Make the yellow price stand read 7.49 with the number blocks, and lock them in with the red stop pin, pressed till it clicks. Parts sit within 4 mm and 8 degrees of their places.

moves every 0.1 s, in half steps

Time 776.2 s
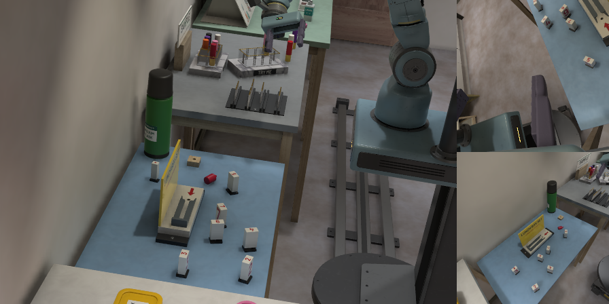C528 R543669710494555417413538532072e606584745

hold
R499508492502498500500
R496520482508494501500
R493534465512488503500
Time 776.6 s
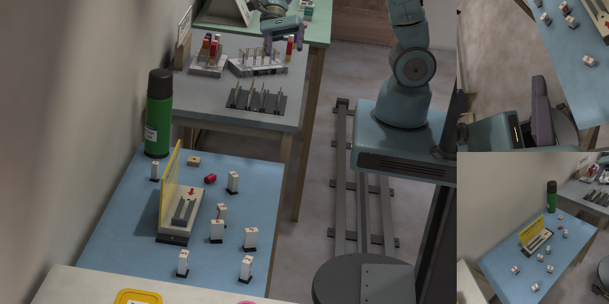C528 R542672708496558419412536530072e604585744

R490548453518482504500
R489556447520480504500
R489558445520478506474
R489558445520478506500
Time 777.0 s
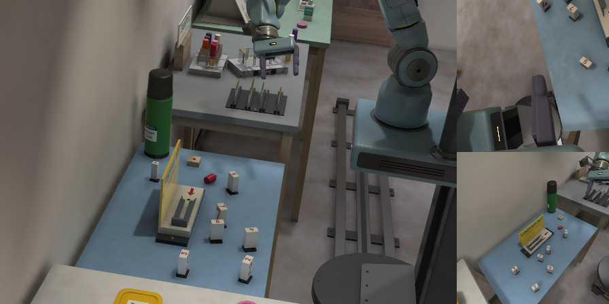C528 R540684696506569428407529520069e596589738

R489556445520478506500
R489556445519478508500
R489556447519478510500
R489556447519478510500
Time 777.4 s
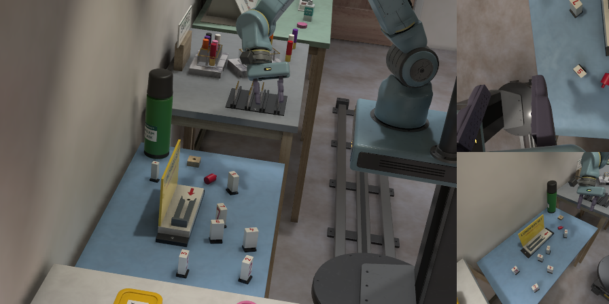C528 R538697684513579441403521508046e587595729

R487554445519478510500
R487554445517476510500
R487556447517476510500
R487556447517476512500
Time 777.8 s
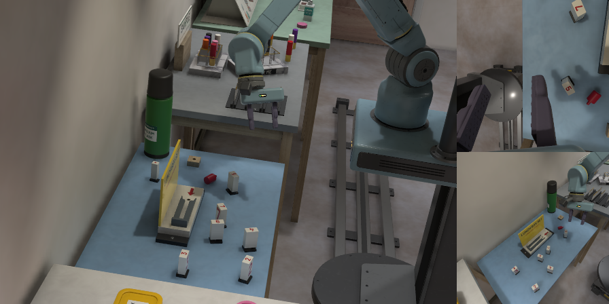C528 R536708673516587453401515494046e580603717

R487554447517476514500
R487554445517476514500
R487556445517476512500
R487556445515474513500
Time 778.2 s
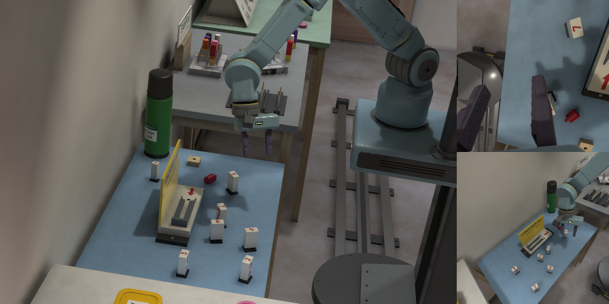C528 R533721659515594469404507474046e576613703

R485554446515474513500
R485552446515476513500
R487554445513474515500
R492540461509456513500
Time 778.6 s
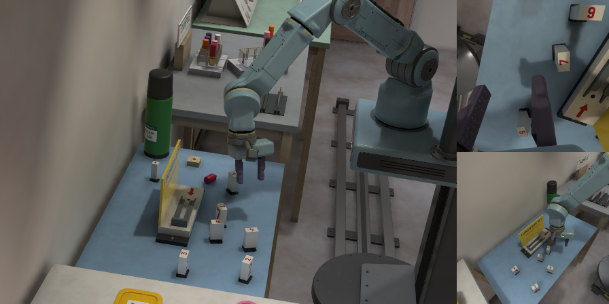C528 R530732649510597480409501458046e575624689

R498518484505430507500
R500502502502414500500
R501498506500410500500
R502500504500410500500
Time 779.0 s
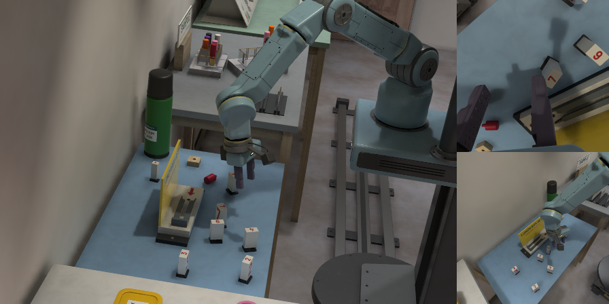C528 R530734648518598491457500410046e571630689

R502500502502410500500
R500500502502410500500
R500500504502410500500
R498510496500432502500
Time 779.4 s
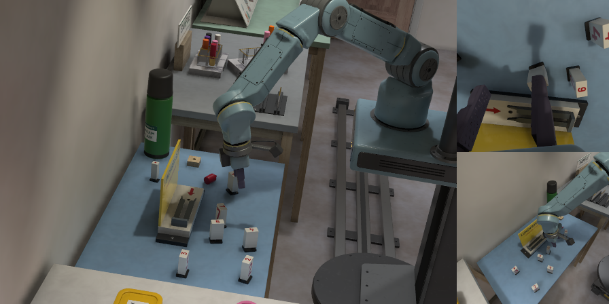C528 R530734648519598504523500403046e569633689

R496526482499462506500
R494532479497486506500
R495526487
R498516496500500502500
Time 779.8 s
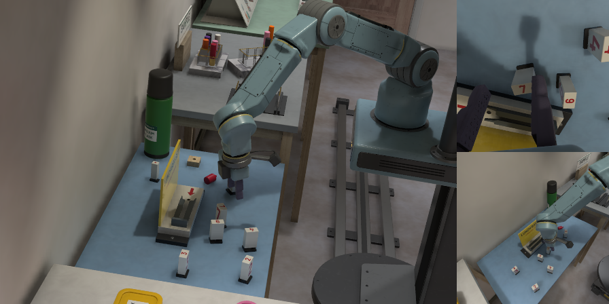C528 R529740645516599505533500406046e568638687

hold
hold
hold
R488520499
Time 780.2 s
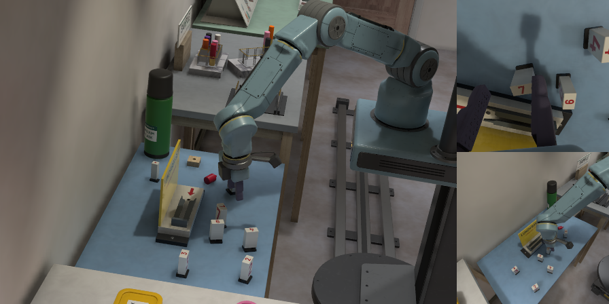C528 R529741645515599505533500406046e568639686

R476540496
R470550495
R472546495500500500493
R478536498
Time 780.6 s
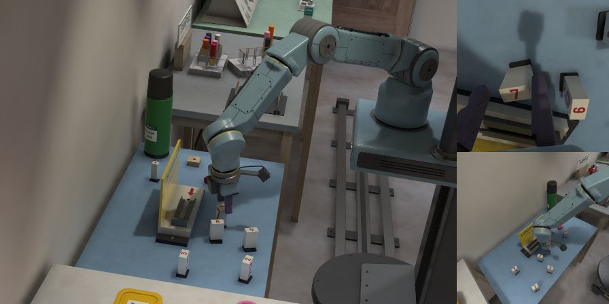C528 R523751644515599506533500406044e564650684

R484522500
R492508501
hold
hold
hold
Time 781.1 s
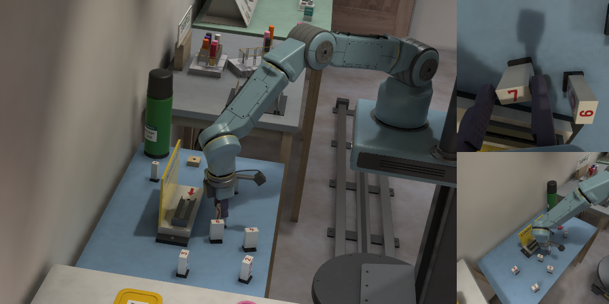C528 R521753644515599505533500406039e563653684

hold
hold
R500500500500500500481
hold
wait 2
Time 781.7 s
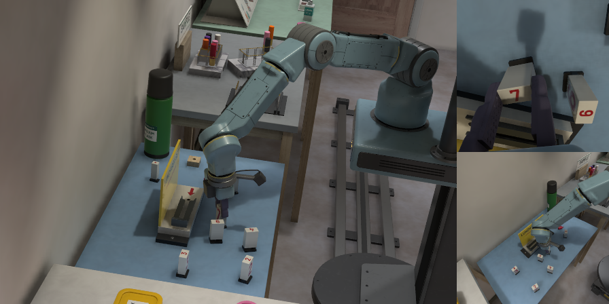C528 R521753644515599505533500406030e563653684

hold
hold
hold
hold
R498482504
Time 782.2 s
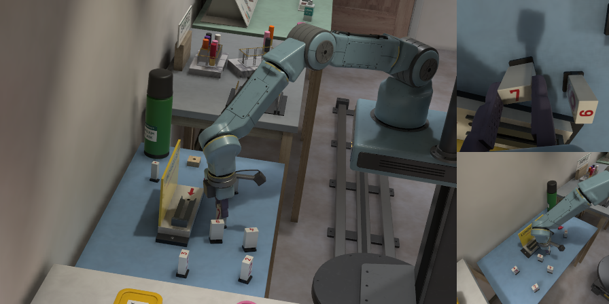C528 R521753644515599505533500406029e563653684

R493464511500496500500
R481454530500488500500
R469458547500480498500
R460464558500474500500
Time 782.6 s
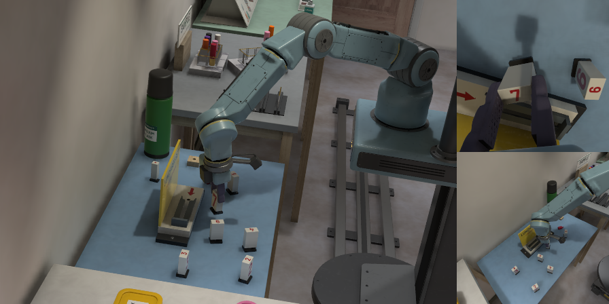C528 R517744650515599506541500409029e562647689

R458472560500468500500
R474486540502444500500
R489496515502418500500
R498500500502404500500
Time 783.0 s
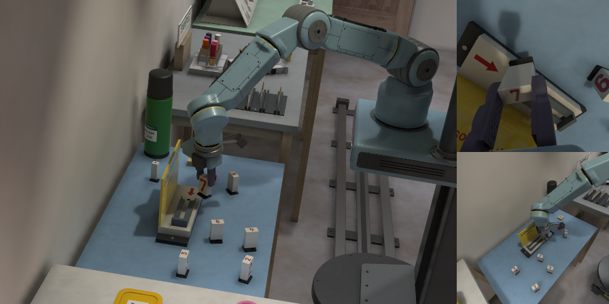C528 R511741658511599512575500434029e560645694

R498500502500404500500
R498500502500402500500
R496500500500404500500
R496500500502404500500
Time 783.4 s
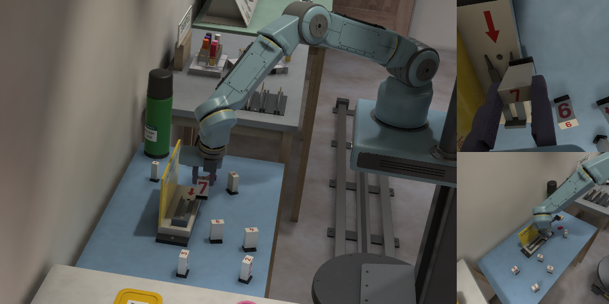C528 R511741658500599516600500503029e560642696

R498500500502404500500
R498500498500404500500
R496500500500404498500
R496500500500404498500
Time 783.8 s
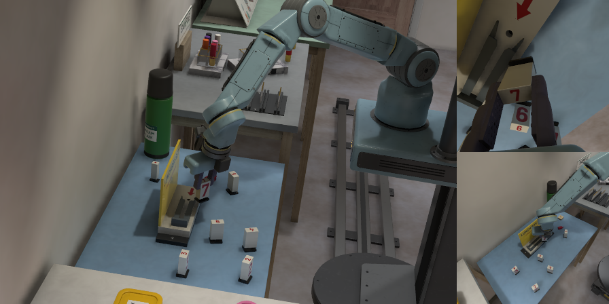C528 R510741658490599512572499569029e559640700

R496500504500408500500
R479494530500432500500
R460490558500456500500
R456500564500472500500
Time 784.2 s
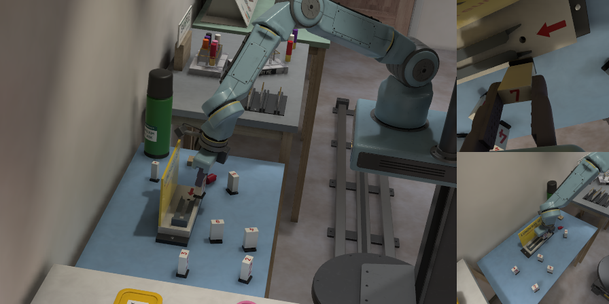C528 R505739664485599504526500596029e556638711

R463514553500478500500
R477522530500488500500
R491520511500496500500
R498510502
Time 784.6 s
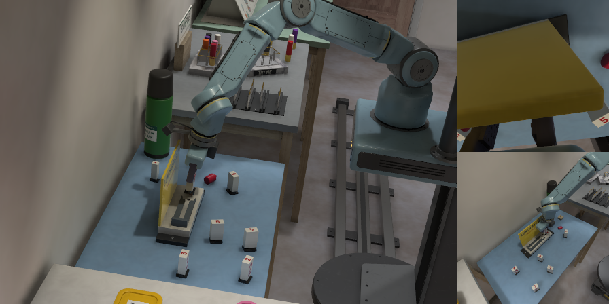C528 R500743672485599502516500599029e552641717

hold
hold
hold
R501510494
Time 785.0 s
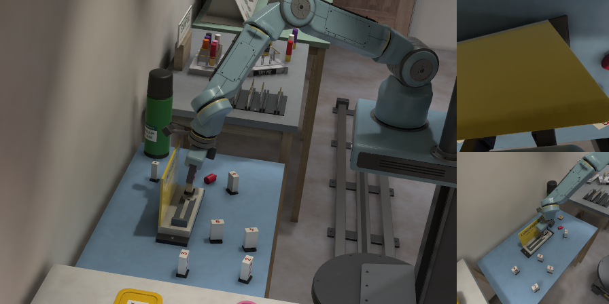C528 R500743672485599502516500599029e552641716

R499516488
R498514480
R497506474
R495506469
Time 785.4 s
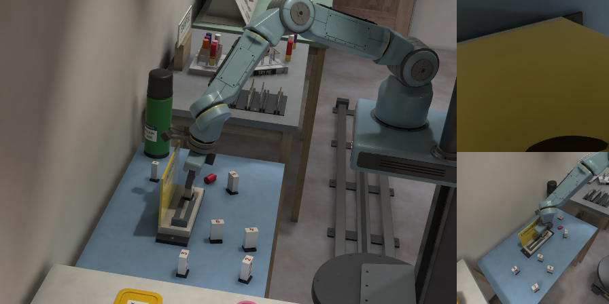C528 R500745668485599502516500599029e552644714

R495506467
R490506457
R489504445
R488504439
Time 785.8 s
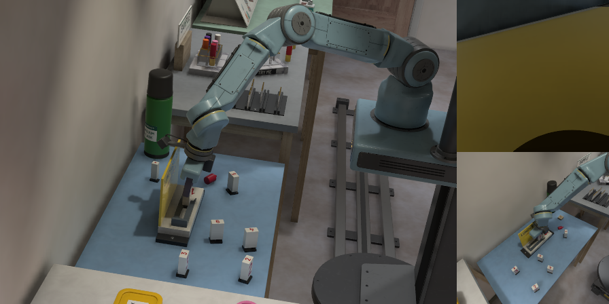C528 R498745657485599502516500599029e552649707

R488504437
R488504439
R488502439
R491502449
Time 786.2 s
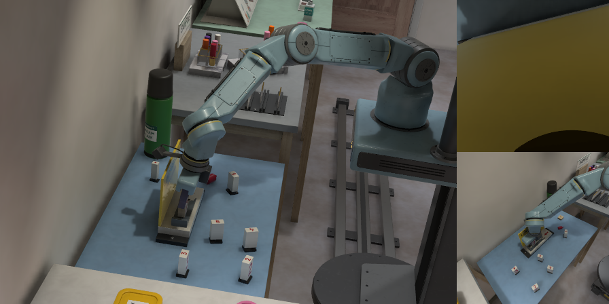C528 R496745645485599502516500599029e554658697

R491502463
R496502482
hold
R498502500
hold
R500500500500500500500
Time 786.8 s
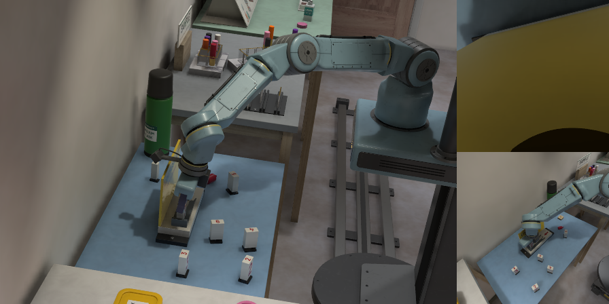C528 R496746640485599502516500599029e556662693

hold
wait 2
R500500500500500500510
R500500500500500500506
hold
